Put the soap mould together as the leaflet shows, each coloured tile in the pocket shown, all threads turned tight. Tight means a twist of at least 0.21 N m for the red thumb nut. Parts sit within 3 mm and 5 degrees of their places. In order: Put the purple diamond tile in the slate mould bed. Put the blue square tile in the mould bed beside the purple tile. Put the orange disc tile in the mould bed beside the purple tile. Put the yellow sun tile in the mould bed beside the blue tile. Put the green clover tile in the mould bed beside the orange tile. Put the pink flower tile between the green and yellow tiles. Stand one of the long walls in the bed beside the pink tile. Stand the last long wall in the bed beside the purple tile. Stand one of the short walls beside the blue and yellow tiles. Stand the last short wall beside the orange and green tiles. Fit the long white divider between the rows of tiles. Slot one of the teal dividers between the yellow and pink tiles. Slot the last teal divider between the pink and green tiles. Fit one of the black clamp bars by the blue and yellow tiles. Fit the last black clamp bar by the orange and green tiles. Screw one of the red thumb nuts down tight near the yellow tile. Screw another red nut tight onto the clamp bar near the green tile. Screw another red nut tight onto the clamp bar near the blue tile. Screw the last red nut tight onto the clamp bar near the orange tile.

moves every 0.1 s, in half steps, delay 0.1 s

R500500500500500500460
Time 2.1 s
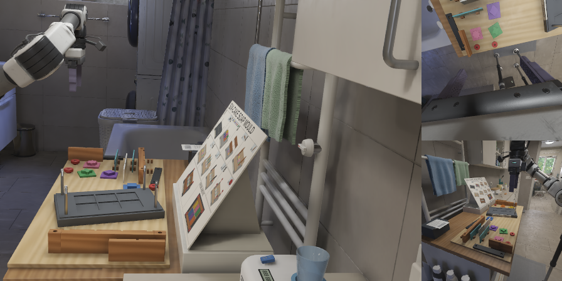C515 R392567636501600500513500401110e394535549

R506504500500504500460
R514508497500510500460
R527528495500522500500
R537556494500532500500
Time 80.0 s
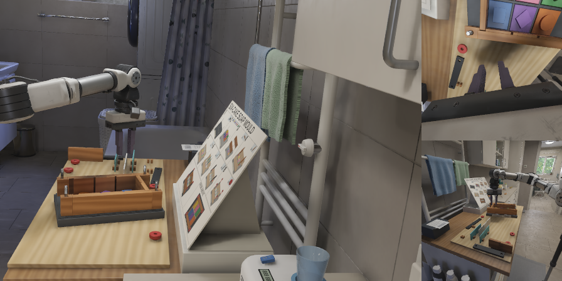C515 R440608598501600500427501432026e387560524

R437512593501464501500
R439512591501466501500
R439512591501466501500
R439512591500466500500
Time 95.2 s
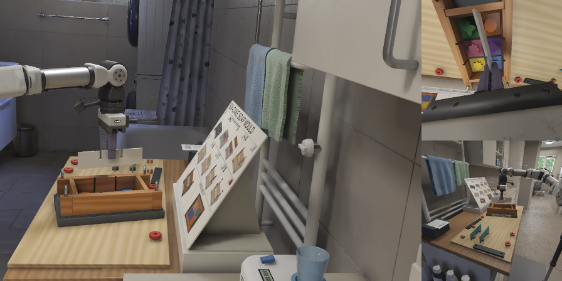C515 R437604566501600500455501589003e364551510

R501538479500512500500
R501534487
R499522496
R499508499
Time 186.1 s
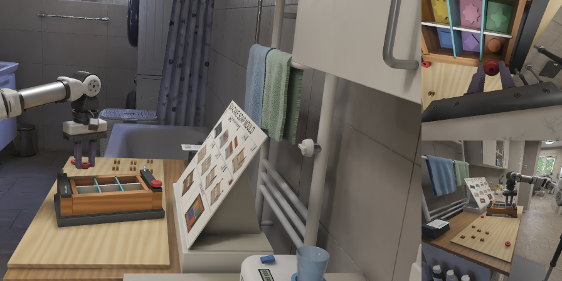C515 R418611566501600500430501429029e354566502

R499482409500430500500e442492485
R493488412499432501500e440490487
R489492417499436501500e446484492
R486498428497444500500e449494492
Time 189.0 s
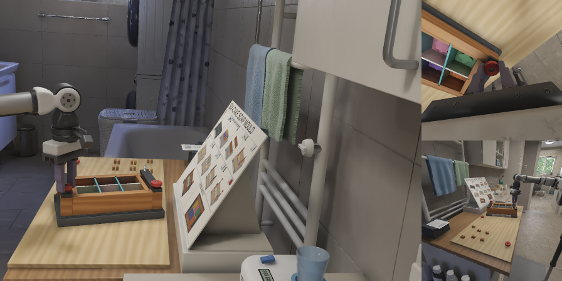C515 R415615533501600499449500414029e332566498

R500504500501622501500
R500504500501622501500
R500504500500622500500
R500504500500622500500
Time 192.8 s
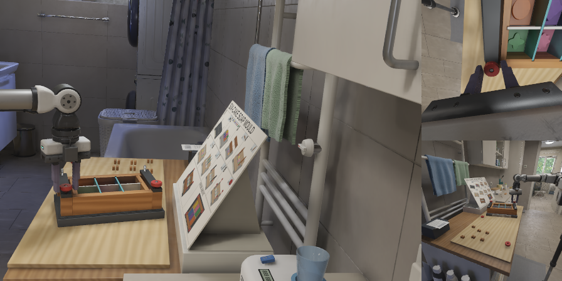C515 R415616533500600500576500565037e331558499

R500500500500380500500
R500500500500380500500
R500500500500380500500
R500500500500380500500
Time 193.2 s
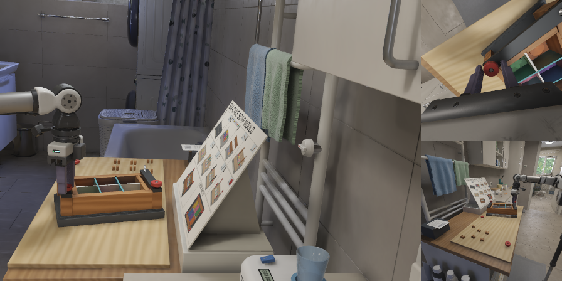C515 R415616534500600499500501600037e332563498

R500500500500378500500
R500500500501378499500
R500498500500380500500
R500500500500380500500
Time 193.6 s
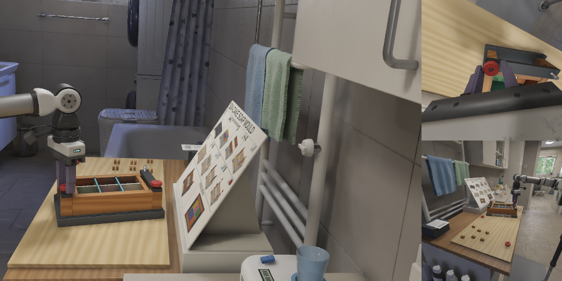C515 R415616533501600500424501564037e332568497

R500500500500380500500
R500500500500380500500e497494500
R500500500500380500500e494484500
R500500500500380500500
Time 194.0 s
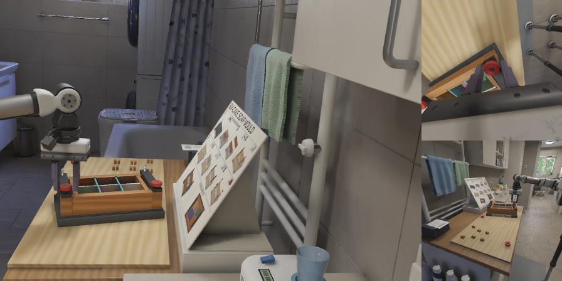C515 R415616533501600499401501484037e332570497

R500500500500378500500
R500500500500378500500
R500500500500380500500e501494501
R500500500500380500500e500478503
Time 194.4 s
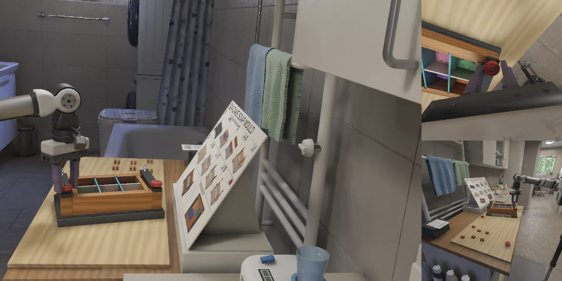C515 R415616534501600500449500414037e333571497

R500498500500388500463
R500500500500428500500
R500500500500472500500
hold
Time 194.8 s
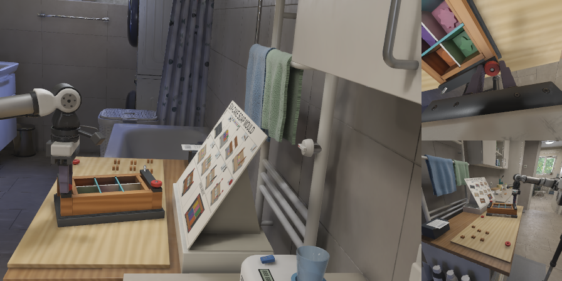C515 R415616533501600499510499401029e332570497

hold
R500500500500500500500
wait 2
R500500500500548500500
R500500500500596500500
R499500501500620500500
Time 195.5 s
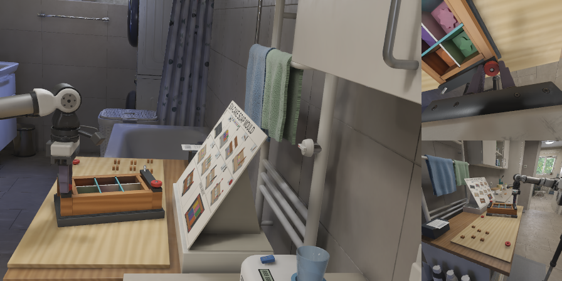C515 R415616533501600499499499400029e332569497

R499500501500620500500
R499500501500620500500
R499500501500620500500
R499500501501620501500
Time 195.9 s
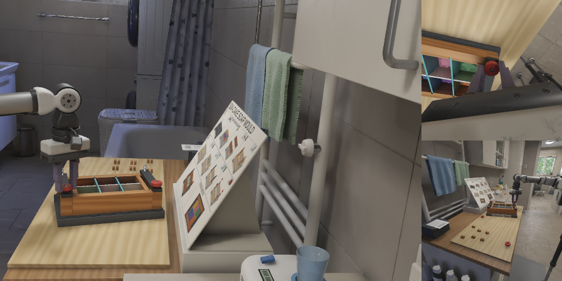C515 R415616533501600499424500435029e331564498

R499500501501620501500
R500500503500622500500
R500500503500622500500
R500500503500620500500
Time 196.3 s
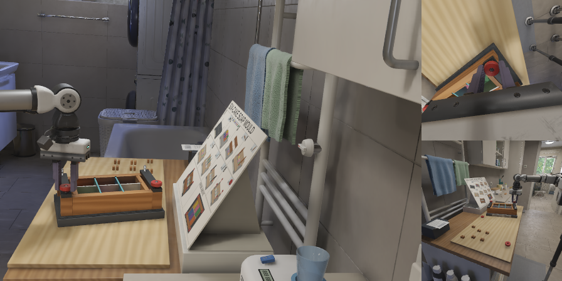C515 R415616533501600499401501516029e331559499

R500500503501620501500
R500500503501620501500
R500500503500620500500
R500500503501620501500
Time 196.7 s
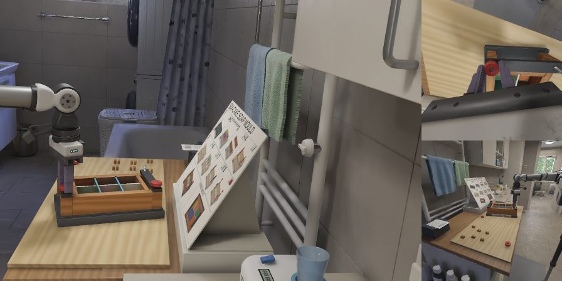C515 R415616533501600499449501586029e330552500

R500500503501622501500e503492503
R500500503500622500500e501506499
R500500503500620500500
R501500501501620501500e500506497
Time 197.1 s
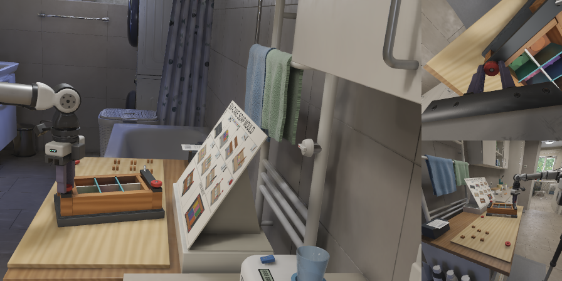C515 R415616533501600499532501595029e330549501

R501500501501620501500e503508497
R501500501500620500500e501504499
R500500503500620500500e501504499
R501500501500622500500
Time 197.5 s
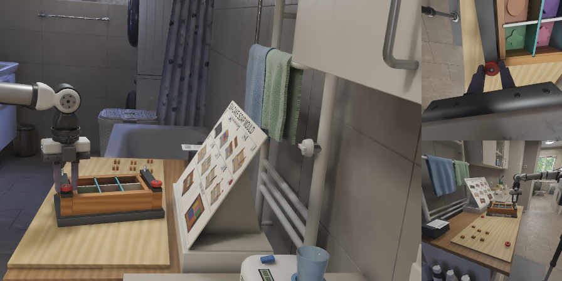C515 R415616533501600499593500537029e330549501

R499500501500622500500e503488506
R500500500500620500500e500502500
R499500501501612501510e500502500
R499500501500572500508
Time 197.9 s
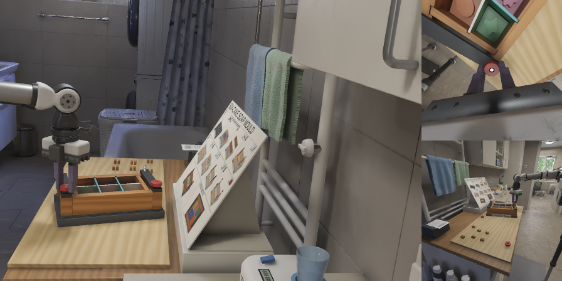C515 R415616533501600499588499453029e330548502

R499500501500530500500
R500500500
hold
hold
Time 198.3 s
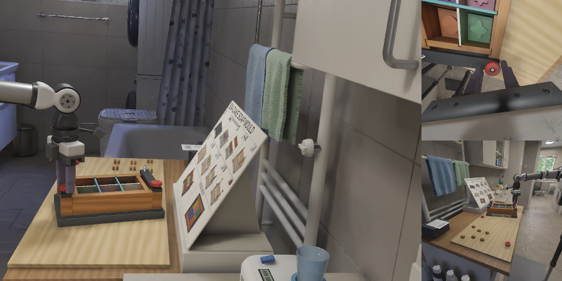C515 R415616533501600499568499427037e330547502

hold
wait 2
R500500500500452500500
R500500500500402500500
R500500500500380500500
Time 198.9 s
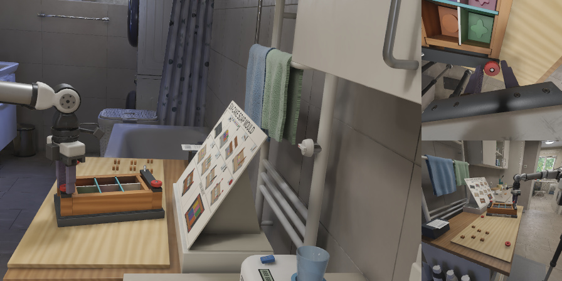C515 R415616533501600499576499436037e330548502

R500500500500380500500
R500500500500380500500
R500500500500380500500e504538490
R501500499500380500500
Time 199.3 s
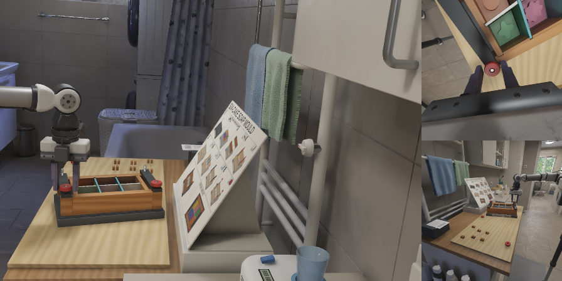C515 R415616533500600500599500516037e330555500

R500500500500378500500
R500500500499378499500
R500500500501380499500
R500500500500380500500
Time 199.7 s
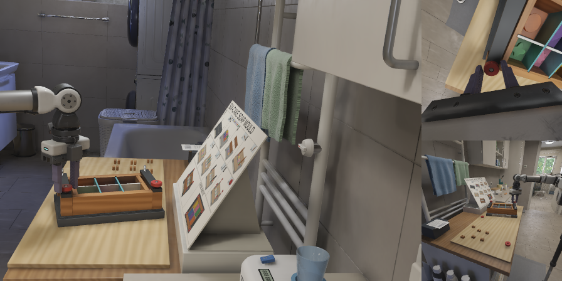C515 R415616533500600499551500586037e331561498

R500500500500380500500
R500500500500380500500
R500500500500380500500
R500500500500378500500
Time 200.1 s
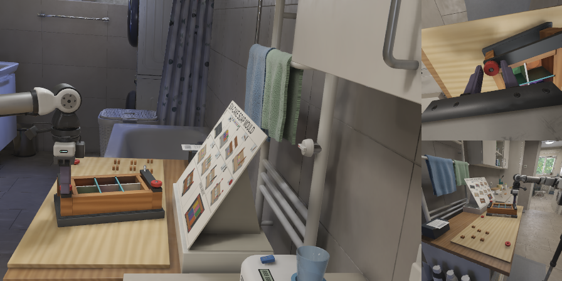C515 R415616533500600499468501595037e332566498

R500500500500378500500
R500500500500380500500
R500500500500380500500
R500502500500380500500e497494500
